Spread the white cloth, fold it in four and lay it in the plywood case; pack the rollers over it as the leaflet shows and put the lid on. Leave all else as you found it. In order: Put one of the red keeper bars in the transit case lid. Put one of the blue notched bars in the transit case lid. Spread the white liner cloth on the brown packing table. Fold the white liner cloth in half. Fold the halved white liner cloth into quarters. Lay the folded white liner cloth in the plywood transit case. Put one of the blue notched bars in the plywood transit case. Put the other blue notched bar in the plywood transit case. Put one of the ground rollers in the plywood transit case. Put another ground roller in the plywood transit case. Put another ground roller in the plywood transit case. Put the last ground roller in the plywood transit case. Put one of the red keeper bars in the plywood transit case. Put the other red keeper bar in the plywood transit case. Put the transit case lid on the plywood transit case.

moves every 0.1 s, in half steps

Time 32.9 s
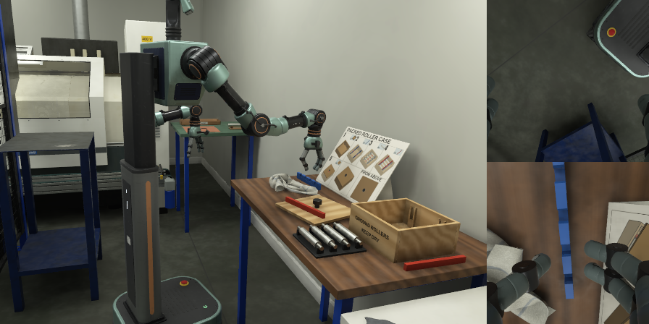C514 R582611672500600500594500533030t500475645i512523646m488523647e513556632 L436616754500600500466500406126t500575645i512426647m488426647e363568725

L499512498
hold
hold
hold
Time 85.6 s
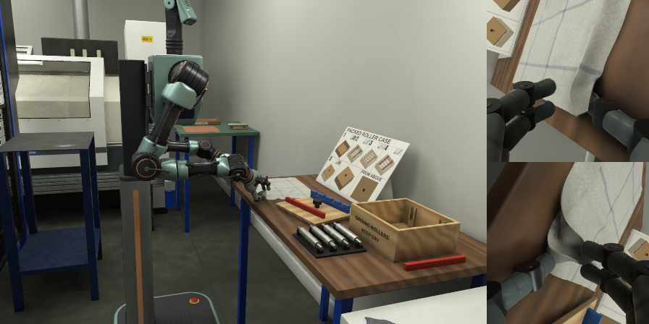C514 R524624616550561561524422558023t500480645i512519646m488519647e419582559 L505624677586548482449577461022t500520645i512481647m488481647e381579663

hold
R500498500
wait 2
R473498480 L470498500
R452494463501500502500 L443494502501500502500
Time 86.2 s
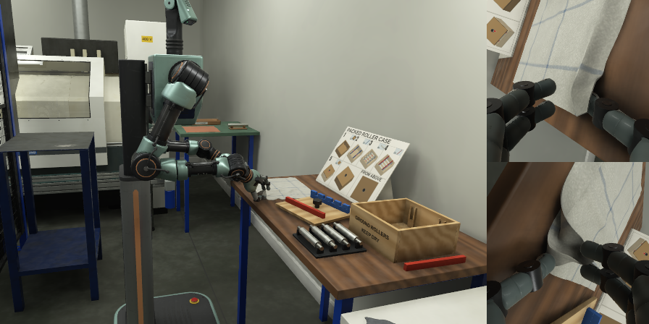C514 R523623615550561561524422558023t500480645i512519646m488519647e417581557 L504624678586548482449577461022t500520645i512481647m488481647e379578664

R462482461497506516500 L445482508500502513500
R499472479495512532500 L477472513502504523500
R548470503493518543500 L527472522501506532500
R586474523492522546500 L574476526501506536500
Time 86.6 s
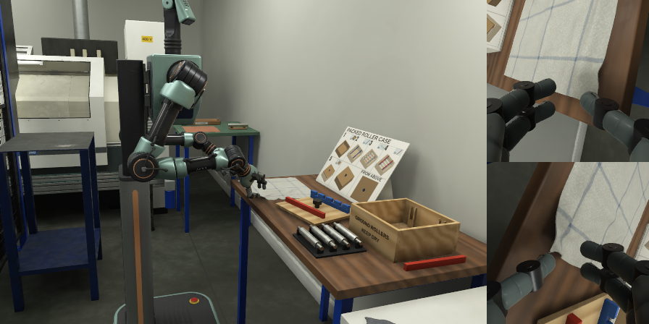C514 R521619610542572556542430558023t500480645i512519646m488519647e422583552 L498619680578560480438569463022t500520645i512481647m488481647e377578671

R604476533490522547500t500495501i500505501m500505500 L596478528501506538500t500505500i500495500m500495500
R608480536490524547500 L602482526502506540500
R604480538487524545500t500496500i500504500 L599486525501506538500
R607480541485526544500 L603486523503508537500
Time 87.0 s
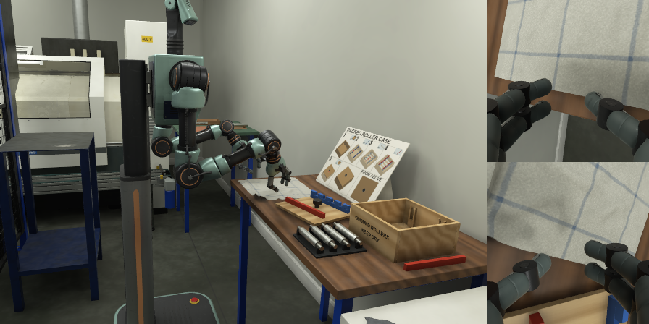C514 R543615617523587544572454552031t500475646i512524647m488523647e457591571 L519616686557579478420549467031t500525645i512477647m488476647e412591675

R608482543483528541500 L603490523503508537500
R603484542478530534500 L601488520504508535500
R592488540474530527500 L594490516506506532500
R579492539472530521500 L584492513507506529500
